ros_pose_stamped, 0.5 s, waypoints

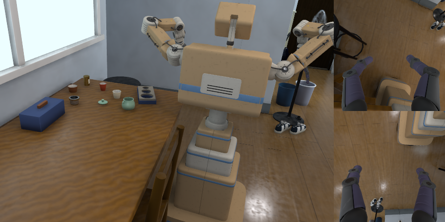R 337 -380 192, -10 1 -100, 0 100 1, 126, tips 0 -74 146, 0 74 147. L 507 370 158, 52 0 -85, 33 -92 21, 80, tips 0 49 146, 0 -48 146. Base. Camera -1460 -138 698, 87 26 -43, 32 -95 7
right_pose: {position: {x: 0.3368, y: -0.3799, z: 0.1916}, orientation: {x: 0.000, y: -0.999, z: -0.004, w: 0.049}}
right_gripper: {position: 0.1261}
right_thumb: {thumb_x: 0.0000, thumb_y: -0.0744, thumb_z: 0.1461}
right_index: {index_x: 0.0000, index_y: 0.0737, index_z: 0.1467}
left_pose: {position: {x: 0.5068, y: 0.3696, z: 0.1577}, orientation: {x: 0.943, y: 0.192, z: 0.264, w: 0.055}}
left_gripper: {position: 0.0799}
left_thumb: {thumb_x: 0.0000, thumb_y: 0.0488, thumb_z: 0.1459}
left_index: {index_x: 0.0000, index_y: -0.0477, index_z: 0.1465}
base: {forward: 0.0000, left: 0.0000, turn_left: 0.000}

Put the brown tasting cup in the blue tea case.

right_pose: {position: {x: 0.3371, y: -0.3800, z: 0.1917}, orientation: {x: 0.000, y: -0.999, z: -0.001, w: 0.049}}
right_index: {index_x: 0.0000, index_y: 0.0736, index_z: 0.1468}
left_pose: {position: {x: 0.4881, y: 0.5723, z: 0.1561}, orientation: {x: 0.889, y: 0.259, z: 0.376, w: -0.040}}
left_gripper: {position: 0.0803}
left_thumb: {thumb_x: 0.0000, thumb_y: 0.0489, thumb_z: 0.1458}
left_index: {index_x: 0.0000, index_y: -0.0482, index_z: 0.1462}
